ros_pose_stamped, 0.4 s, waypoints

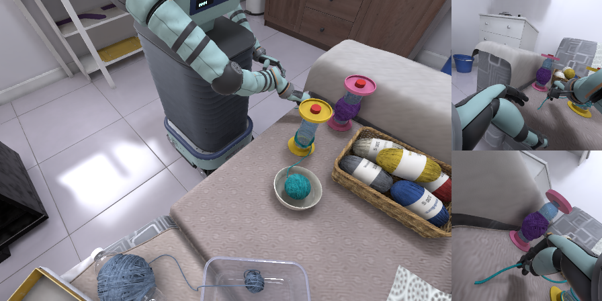R 446 195 34, 27 21 -94, 87 38 33, 0, tips 12 44 102, 19 37 104, 3 36 105. L 253 212 87, 66 -56 -50, -65 -76 0, 68, tips 13 1 105, 18 -80 105, 3 -80 105. Camera 735 -471 677, -46 37 -81, 67 74 -4
right_pose: {position: {x: 0.4458, y: 0.1945, z: 0.0345}, orientation: {x: 0.533, y: 0.828, z: 0.164, w: 0.056}}
right_gripper: {position: 0.0000}
right_thumb: {thumb_x: 0.0116, thumb_y: 0.0441, thumb_z: 0.1018}
right_index: {index_x: 0.0186, index_y: 0.0373, index_z: 0.1038}
right_middle: {middle_x: 0.0027, middle_y: 0.0363, middle_z: 0.1045}
left_pose: {position: {x: 0.2527, y: 0.2116, z: 0.0871}, orientation: {x: 0.812, y: -0.299, z: 0.470, w: 0.174}}
left_gripper: {position: 0.0680}
left_thumb: {thumb_x: 0.0127, thumb_y: 0.0007, thumb_z: 0.1049}
left_index: {index_x: 0.0179, index_y: -0.0799, index_z: 0.1054}
left_middle: {middle_x: 0.0033, middle_y: -0.0799, middle_z: 0.1053}

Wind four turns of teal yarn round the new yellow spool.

right_pose: {position: {x: 0.4438, y: 0.1965, z: 0.0338}, orientation: {x: 0.533, y: 0.828, z: 0.164, w: 0.056}}
right_thumb: {thumb_x: 0.0142, thumb_y: 0.0511, thumb_z: 0.0978}
right_index: {index_x: 0.0160, index_y: 0.0310, index_z: 0.1000}
right_middle: {middle_x: 0.0041, middle_y: 0.0347, middle_z: 0.1024}
left_gripper: {position: 0.0684}
left_thumb: {thumb_x: 0.0128, thumb_y: 0.0007, thumb_z: 0.1049}
left_index: {index_x: 0.0178, index_y: -0.0796, index_z: 0.1059}
left_middle: {middle_x: 0.0033, middle_y: -0.0797, middle_z: 0.1053}
